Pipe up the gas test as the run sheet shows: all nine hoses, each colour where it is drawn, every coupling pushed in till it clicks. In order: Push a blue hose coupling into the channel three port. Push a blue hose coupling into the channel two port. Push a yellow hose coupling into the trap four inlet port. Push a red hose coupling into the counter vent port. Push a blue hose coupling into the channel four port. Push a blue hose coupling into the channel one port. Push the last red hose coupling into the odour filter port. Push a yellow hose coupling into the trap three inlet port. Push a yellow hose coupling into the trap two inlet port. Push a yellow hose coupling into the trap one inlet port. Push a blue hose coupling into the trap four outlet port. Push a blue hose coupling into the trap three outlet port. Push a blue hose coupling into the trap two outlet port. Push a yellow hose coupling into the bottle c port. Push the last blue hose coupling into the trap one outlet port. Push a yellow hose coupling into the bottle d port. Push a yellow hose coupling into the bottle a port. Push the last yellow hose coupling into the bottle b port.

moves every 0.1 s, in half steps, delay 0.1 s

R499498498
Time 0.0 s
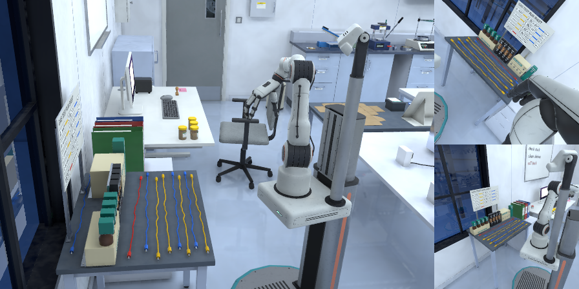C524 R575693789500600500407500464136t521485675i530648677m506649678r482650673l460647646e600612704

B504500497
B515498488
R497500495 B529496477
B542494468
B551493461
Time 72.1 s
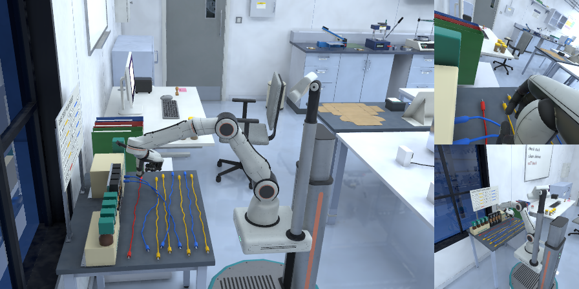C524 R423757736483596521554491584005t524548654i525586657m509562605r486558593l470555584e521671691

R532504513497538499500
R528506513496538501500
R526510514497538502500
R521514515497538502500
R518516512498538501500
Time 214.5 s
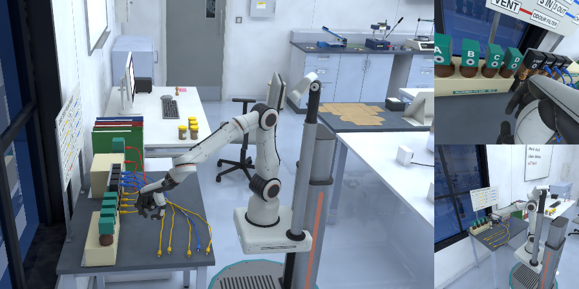C524 R442758631494597478411504546005t524548655i526586657m509562605r486557594l470555584e560657684

R535524455495462496500
R534522457495464496500
R532522458495466496500
R532522460496468498500
R525516469496474498500
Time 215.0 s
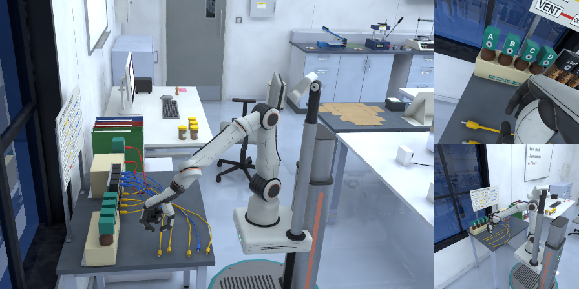C524 R452765618505597476401508513005t524548655i526586657m509562605r486557594l470555584e562657685

R516508480498482497500
R508504490
R502500499497498499500
hold
hold
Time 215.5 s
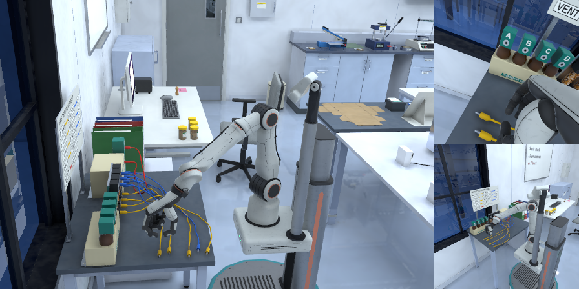C524 R455767614508597475400509502005t524548655i526586657m509562605r486557594l470555584e561657685

R501508487500498500500
R500518474
R499528462
R497530459500498500500
R499530465
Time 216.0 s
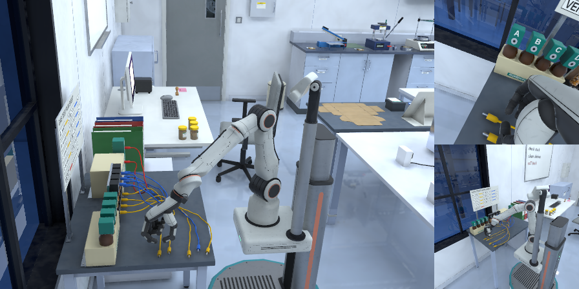C524 R455771607509597476400509501005t524548655i526586657m509562605r486557594l470555584e558658682

R497528478
R496522491
R494518499
R494514502
R492512503
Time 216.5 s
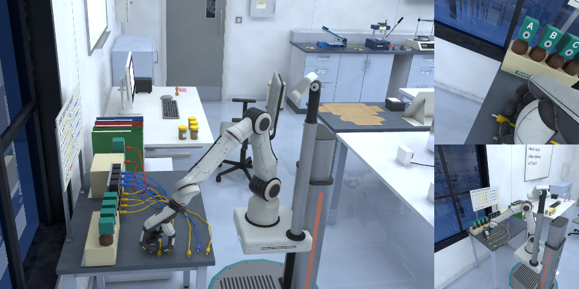C524 R454778603509597476400510500005t524548655i526586657m509562605r486557594l470555584e552660676

R495508503
hold
hold
Rt500500501
Rt500499501
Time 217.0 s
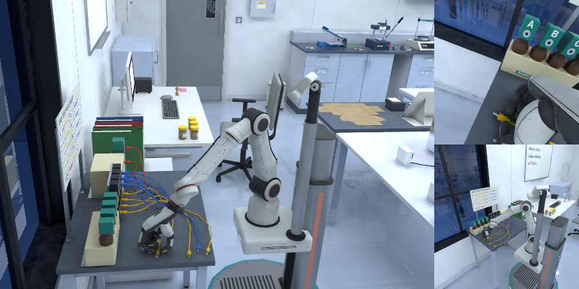C524 R452779603509596475400510500005t524548654i526586657m509562605r486557594l470555584e550660676

hold
hold
Rt500503501i500496500
Rt500504500i500495500
Rt500505500i500494500
Ri501494500
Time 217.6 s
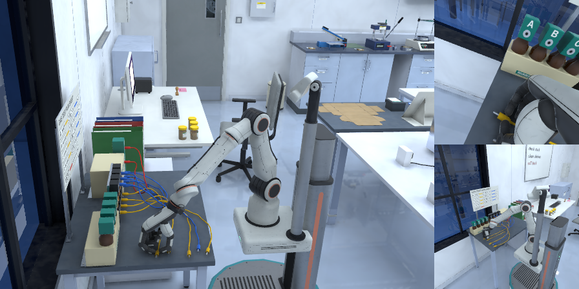C524 R452779603510596475400510500001t525550655i526583657m509562605r486557594l470555584e550660676

Rt500503498i501495497r500500499
Rt501512493i502488492m500500496r500500496l500501497
Rt503520488i504481487l501500496
Rt503521489i504481489m500500495r500500496l501501496
R502498503t502522489i504480489m500500495r500500496l501501496
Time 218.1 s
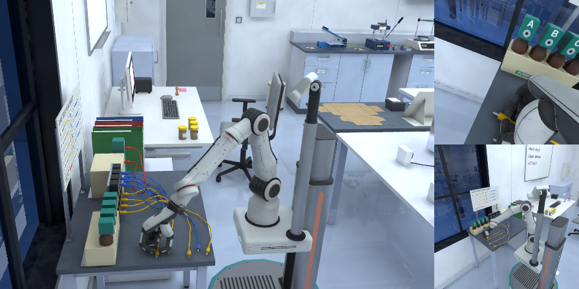C524 R452779603509597476400510500000t525552654i526579656m509562602r486557591l470556582e550660676

R502480503r500500496
R501462504501504502500i504480488m500500496r500501496l500501497
R493454512499516503500t502519489i503482488m500500496r500501496l500501497
R489458519499526503500t502517491i503484490m500500496r499501496l500501497
R486464523501532502500t502519490i502481489m500500496r499501496l500501497
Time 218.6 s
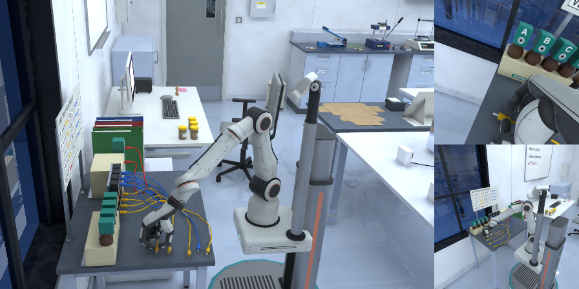C524 R452773604507597475401509506000t525553654i527579656m509562595r486558584l470558576e553659678

R486466523501536502500t503521488i502480487m500501496
R485470524501538502500r500502498l500501498
R486472526501536502500m500501498
R486470523503536501500m500501499r500502499
R486472523504536502500
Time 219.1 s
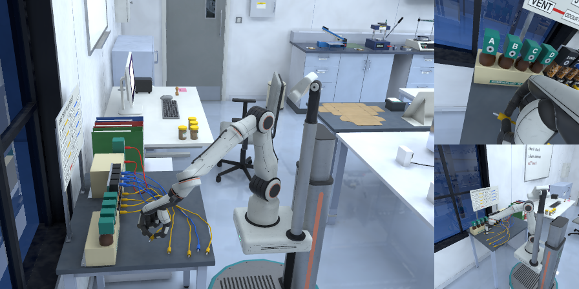C524 R447764610497597474408507538000t524553654i526579656m509563589r486560580l469559572e555658678

R485474521504536502500
R487474520503536501500
R487472520503536501500
R488474522503536501500
R488476522503536501500
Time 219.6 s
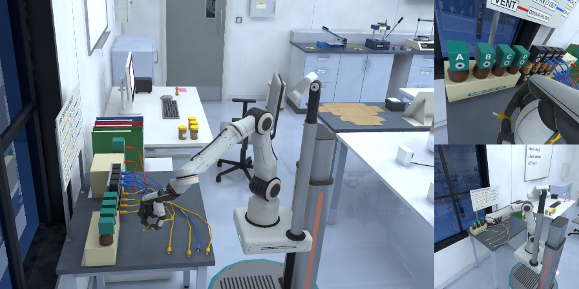C524 R443757615488597478423505564000t525553654i526579656m509564589r486561580l469559572e553659675

R489476519503536501500
R488476518503536501500
R486476519503536501500
R487476520503536501500
R489476519504536499500
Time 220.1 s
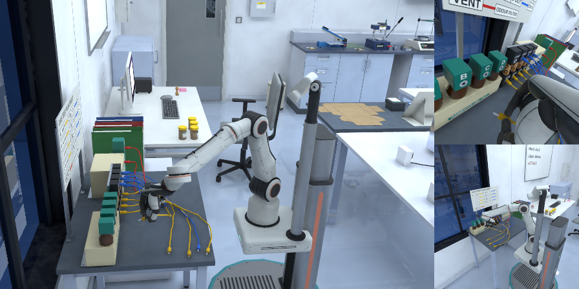C524 R439750621480597486452503588000t524553654i526579656m509564589r486561580l469559572e548662670

R488476518504536499500
R482480516502534499500
R465482513502530499500
R452486510502522499500
R452494503502512499500
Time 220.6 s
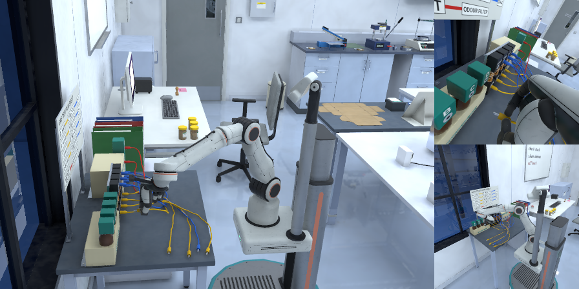C524 R433744626476597495482501598000t524553654i526579656m509564589r486561580l469559572e538667663

R460498500
R478498500
hold
hold
R503498501t503518491i503484491m500500499r499501499
